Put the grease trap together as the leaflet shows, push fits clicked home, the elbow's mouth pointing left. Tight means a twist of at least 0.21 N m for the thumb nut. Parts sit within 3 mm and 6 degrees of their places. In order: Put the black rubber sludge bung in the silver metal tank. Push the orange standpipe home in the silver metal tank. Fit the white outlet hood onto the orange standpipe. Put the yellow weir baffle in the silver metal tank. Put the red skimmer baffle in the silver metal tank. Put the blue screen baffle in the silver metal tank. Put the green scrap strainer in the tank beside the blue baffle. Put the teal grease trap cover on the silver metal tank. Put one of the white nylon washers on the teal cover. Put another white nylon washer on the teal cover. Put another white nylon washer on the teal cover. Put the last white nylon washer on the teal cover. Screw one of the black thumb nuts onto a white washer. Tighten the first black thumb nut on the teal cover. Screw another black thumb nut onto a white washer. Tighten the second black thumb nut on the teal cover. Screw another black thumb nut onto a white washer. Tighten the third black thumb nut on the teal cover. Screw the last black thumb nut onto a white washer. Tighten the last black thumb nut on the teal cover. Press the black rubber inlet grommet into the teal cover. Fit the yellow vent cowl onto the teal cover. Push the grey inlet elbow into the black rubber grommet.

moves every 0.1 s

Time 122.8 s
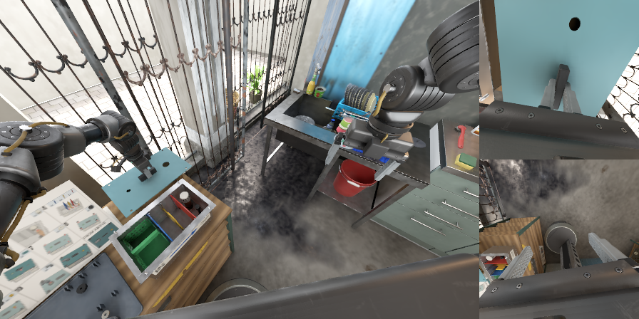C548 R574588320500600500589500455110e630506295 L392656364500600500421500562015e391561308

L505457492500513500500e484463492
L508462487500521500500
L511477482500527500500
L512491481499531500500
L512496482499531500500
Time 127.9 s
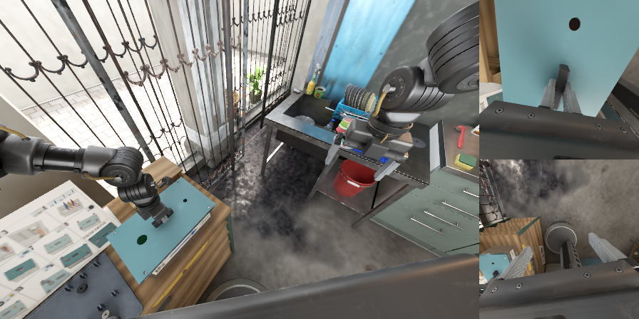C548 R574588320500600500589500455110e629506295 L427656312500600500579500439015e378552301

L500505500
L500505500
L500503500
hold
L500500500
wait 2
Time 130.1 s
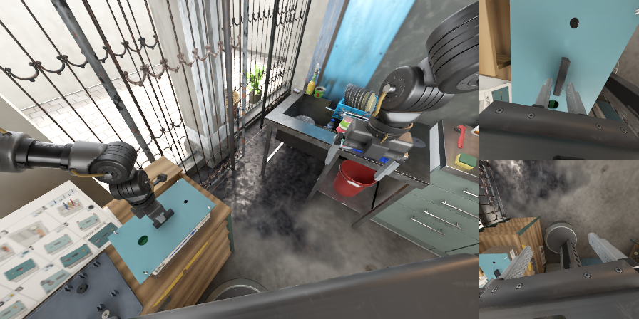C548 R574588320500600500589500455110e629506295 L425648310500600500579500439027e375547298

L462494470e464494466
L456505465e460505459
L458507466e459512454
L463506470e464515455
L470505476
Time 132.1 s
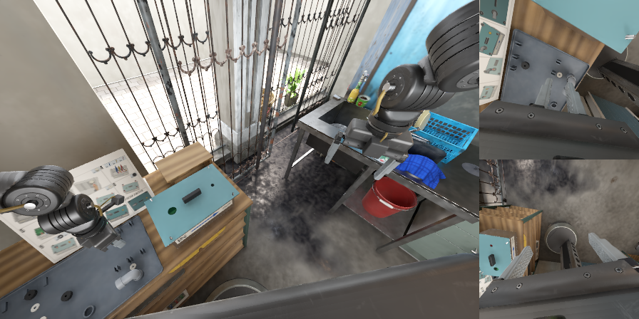C548 R574587321500600500589500455110e630506296 L400649291500600500579500439027e352550270

R504502502 L503500504
hold
hold
hold
hold
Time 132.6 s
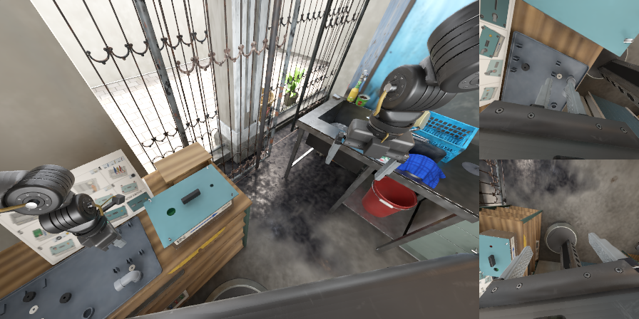C548 R574588320500600500589500455110e630506295 L400649291500600500579500439027e352550270

hold
hold
hold
hold
L493503494500500500507
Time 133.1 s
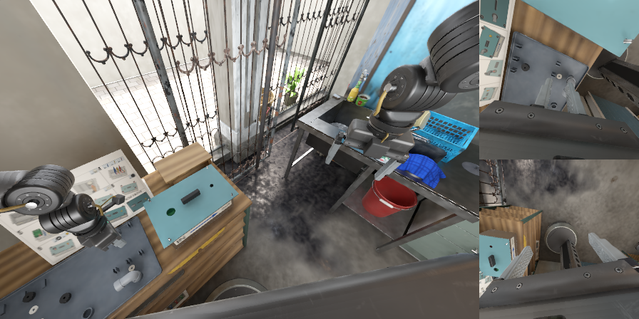C548 R574588320500600500589500455110e629506295 L400649290500600500579500439027e351550270

L486508489
L476515480
L468519474e478519450
L461522469
L458523467
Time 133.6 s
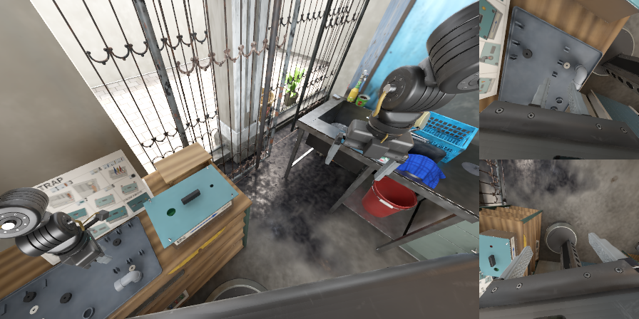C548 R574588320500600500589500455110e629506295 L387657279500600499579500439034e344557252

L458524466501500500500
L459524467
L458524467
L458524467
L458524467
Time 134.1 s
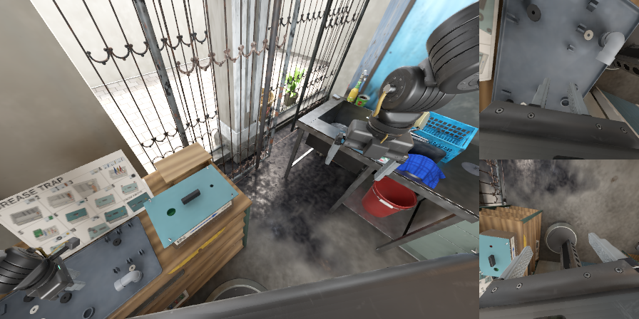C548 R574588320500600500589500455110e629506295 L367669263500600500579500439034e340559226

L458524467
L458524467
L458523467
L460522469
L462521469
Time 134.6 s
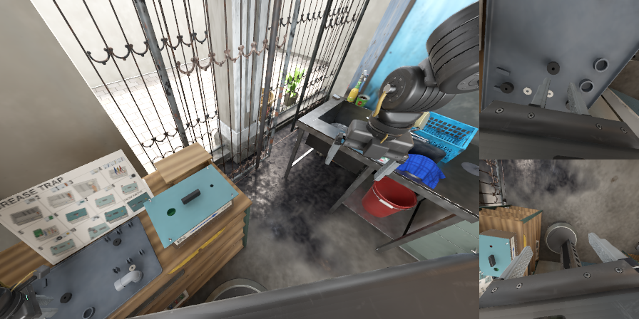C548 R574588320500600500589500455110e629506295 L347680248500600500579500439034e341559214

L468518475
L474515479
L481511485
L487507489
L493503495
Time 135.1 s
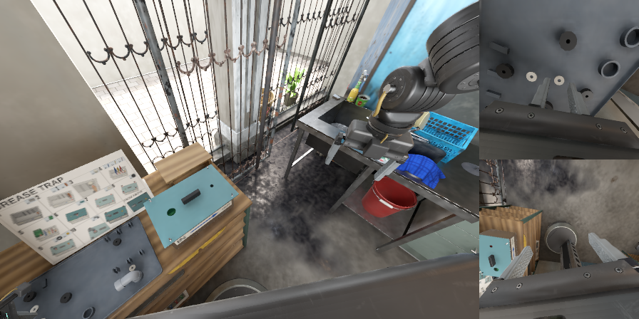C548 R574588320500600500589500455110e630506295 L337686239500600500579500439034e341560213

L498501498
hold
hold
L500500500
L500504500
L501510500
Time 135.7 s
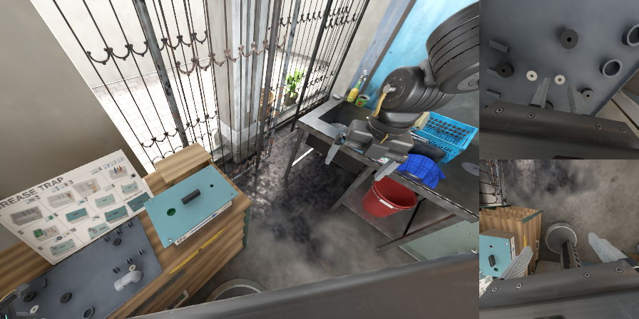C548 R574588320500600500589500455110e629506295 L336687239500600500579500439034e341560214

L501514500e501510510
L501514500e501510508
L501510500
hold
hold
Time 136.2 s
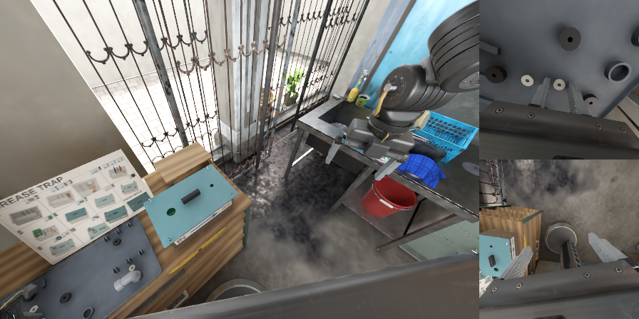C548 R574588320500600500589500455110e629506295 L337692239500600500579500439034e341563217

hold
L500500500500500500490
hold
hold
hold
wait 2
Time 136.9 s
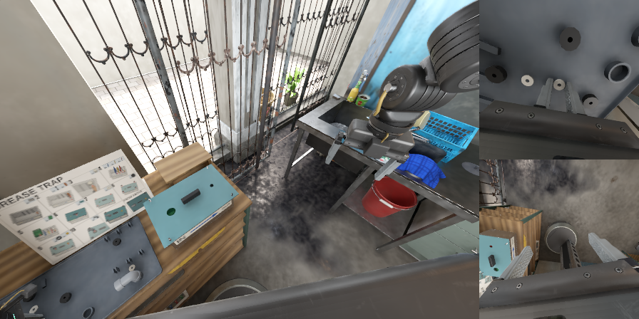C548 R574588320500600500589500455110e629506295 L337692239500600500579500439024e341563217

L500500500500500500496
hold
L500500500500500500494
hold
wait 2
L501491501
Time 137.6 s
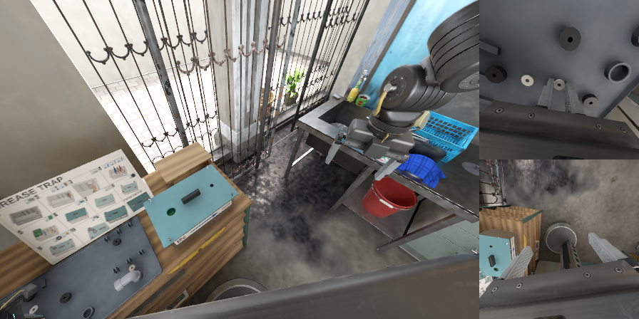C548 R574588320500600500589500455110e629506295 L337692239500600500579500439021e341563217

L504481504
L515472512
L528470521
L539471529
L543474534499499500500
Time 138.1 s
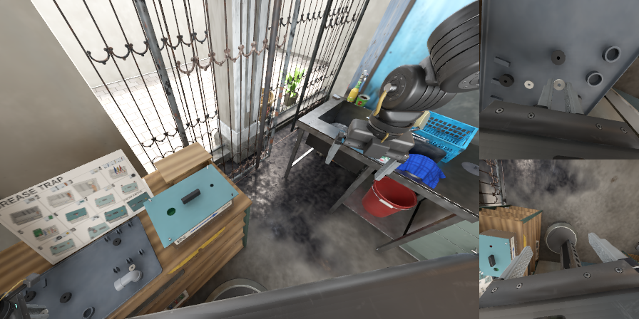C548 R574588320500600500589500455110e629506295 L346680246500600501579500439021e341558212

L545477535
L546477536
L548477533
L548477532500499500500
L549478530
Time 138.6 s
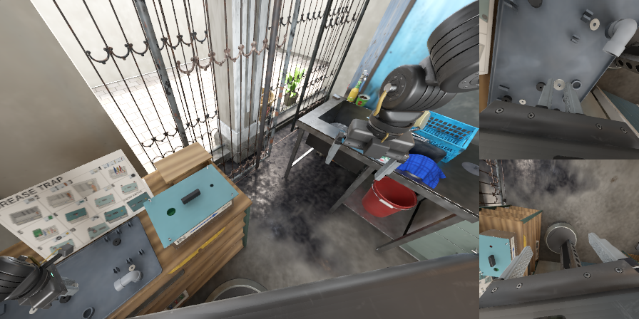C548 R574588320500600500589500455110e629506295 L368669262500600500580500440021e341561222

L550478530
L550478528e506507555
L551478528
L552478527500499500500
L553478525e521500571
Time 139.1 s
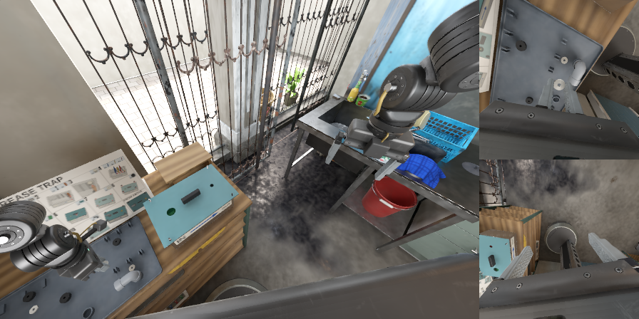C548 R574588320500600500589500455110e629506295 L392658276500600500581501441021e344564248

L554478523e529488578
L555478522e538476583
L555479521499499500500e546471581
Re500500499 L555479520e552468573
L553480518e557468564
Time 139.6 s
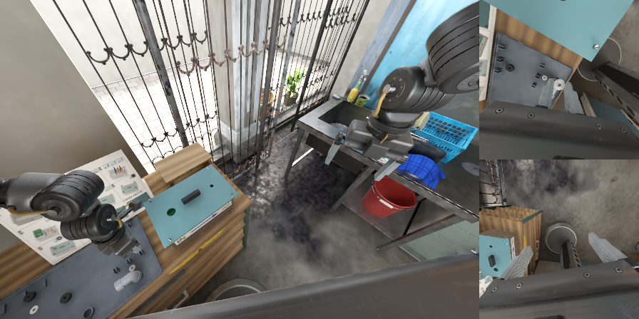C548 R574588320500600500589500455110e629506295 L417648287500600500581501442021e362555286

L552480517e557471554
L545485515500499499500e549481539
L536491512
L522501508
L510508504
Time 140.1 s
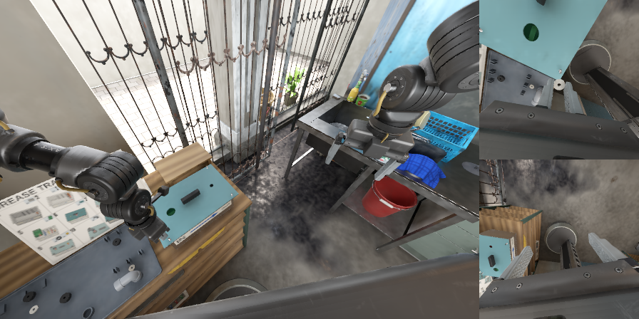C548 R574588320500600500589500455110e629506295 L437642294500600500582500443021e383546304

L501510501500500500500
L499505499
hold
hold
hold
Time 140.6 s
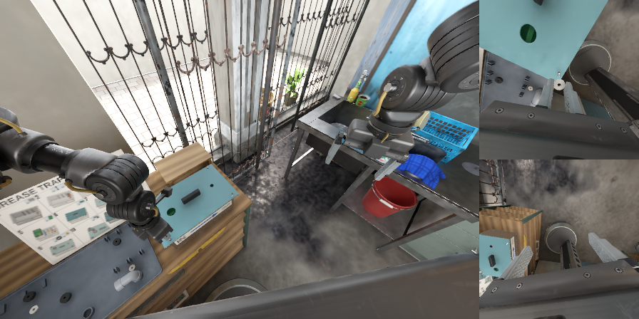C548 R574588320500600500589500455110e629506295 L437644294500600500582500443021e384549305

L500506500
L499513500
L499519500
L499520500
L500517500
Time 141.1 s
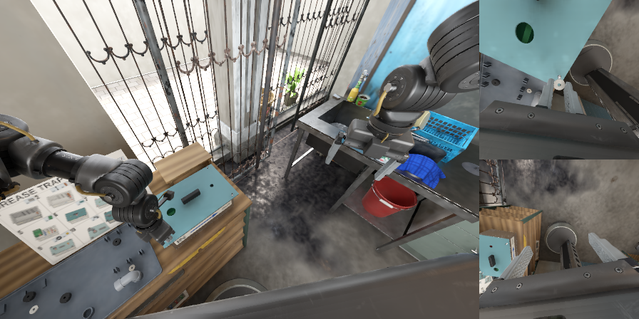C548 R574588320500600500589500455110e629506295 L437650294500600500582500443021e384555305

L500513500
L500509500
L500507500
hold
hold
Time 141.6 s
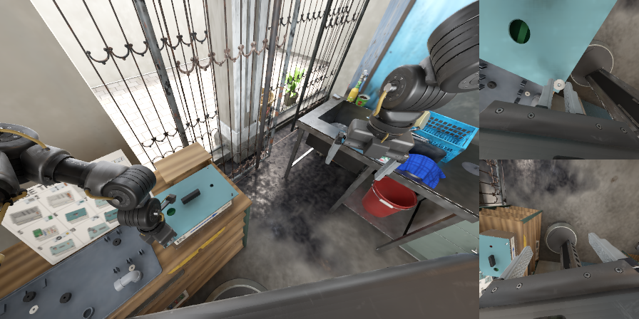C548 R574588320500600500589500455110e629506295 L437655294500600500582500443021e384559304

L500500500
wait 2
L500503500
L500507500
L500509500
L500508500500500500510
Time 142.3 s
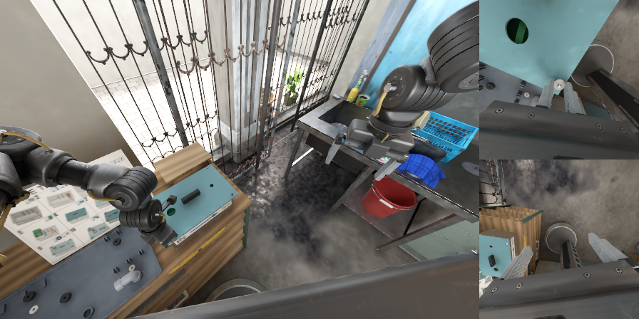C548 R574588320500600500589500455110e629506295 L437657294500600500582500443021e384561304

L500504500500500500508
hold
L500500500
hold
hold
hold
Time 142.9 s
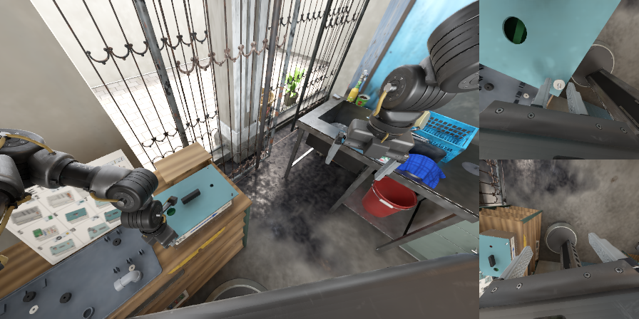C548 R574588320500600500589500455110e629506295 L437658294500600500582500443031e384562304

hold
hold
hold
L500491500
L498482499500499500506
L488476495500496500500e489476494
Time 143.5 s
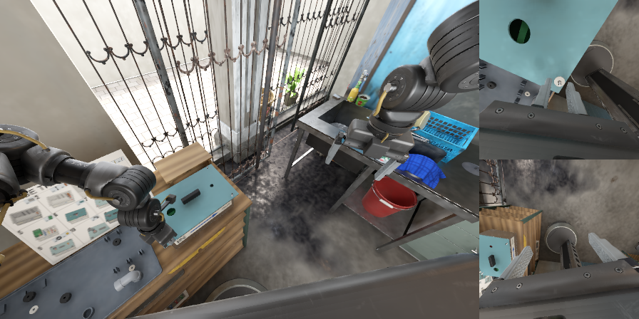C548 R574588320500600500589500455110e629506295 L437654294500600500582500443029e384559304

L475479489500492500500
L461492484500488500500
L453507480500485500500
L447517478500483500500
L447519478500482500500
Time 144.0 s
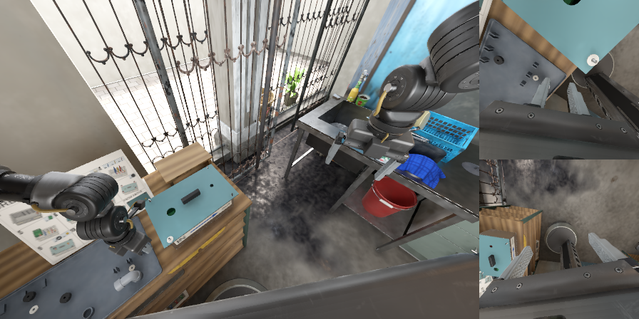C548 R574588320500600500589500455110e629506295 L417654286500600500593500463035e365557289

L447519479500482500500e452509436
L449517479500483500500e459505434
L448517478500483500500
L448517478500483500500e469508426
L448518479500483500500e477507430
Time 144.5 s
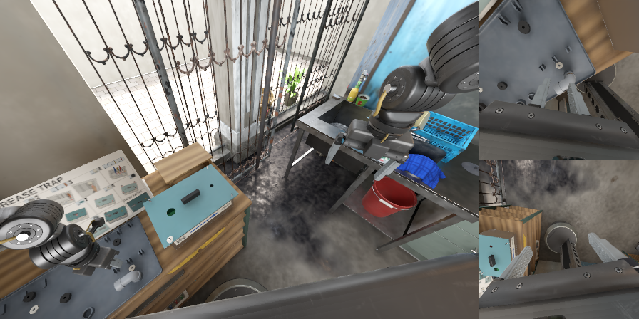C548 R574588320500600500589500455110e629506295 L392663275500600500600500491035e346561256

L448518479500483500500
L448518479500483501500
L448517479500483501500
L449517480501483500500
L448517479501482500500
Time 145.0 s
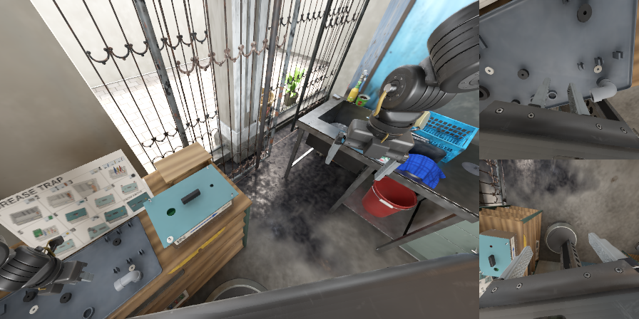C548 R574588320500600500589500455110e629506295 L367671265500600500598500520035e340561229

L448518478500482500500
L447517478500483500500
L448517479500483500500
L448517479500483501500
L451517480500484501500
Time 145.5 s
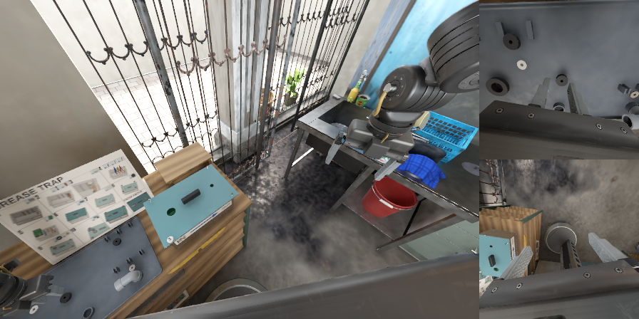C548 R574588320500600500589500455110e629506295 L343680255500600500588500547035e341560219

L453516481500484501500
L459514483500486500500
L467511487500489500500
L476508490500492500500
L484505494501495501500
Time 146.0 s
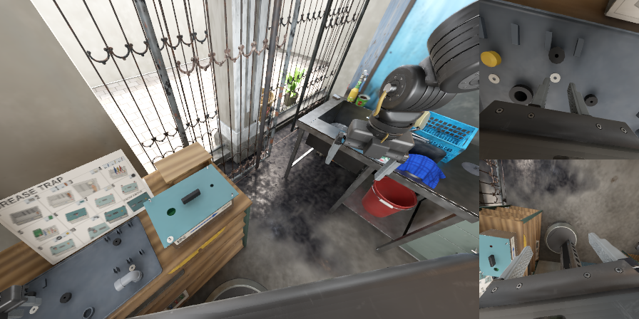C548 R574588320500600500589500455110e630506295 L326686248501600500578500563035e341562220

L492502496
hold
L500499500500500500500
L500500500
hold
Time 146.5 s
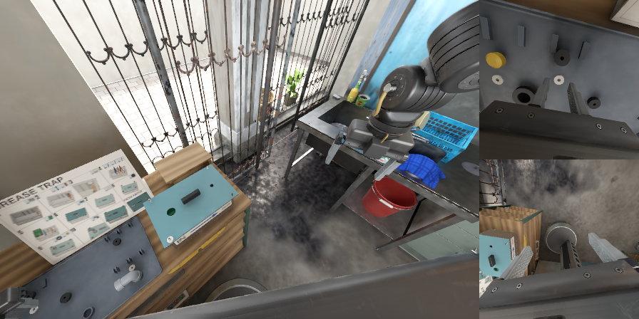C548 R574588320500600500589500455110e629506295 L324686247500600500577500564035e341562220

hold
hold
L500506500
L500512500
L501515500
L500512500
